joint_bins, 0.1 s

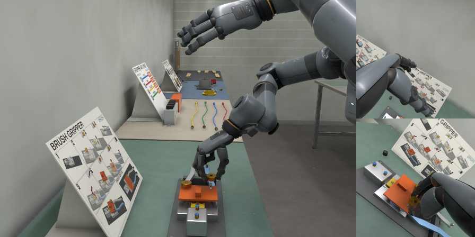R joints 48 63 -76 128 23 -71 87, 504 -107 103, -1 1 -100, 100 2 -1, 21, tips 16 27 123, 25 64 125, 6 64 124, -14 43 57. L joints 77 57 -33 119 -127 89 -54, 540 3 500, 49 -68 -55, -80 -60 4, 96, tips 17 13 122, 29 -106 123, 6 -107 125, -18 -107 121. Torso joints 686. Base. Camera 599 853 505, 0 -97 -23, -100 0 0

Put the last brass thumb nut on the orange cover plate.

126 129 128 128 126 131 129 17 128 128 128 128 128 128 128 128 128 128 128 128 128 128 128 128 128 128 128 255 128 128 128 128 128 128 128 128 128 128 128 128 128 128 128 128
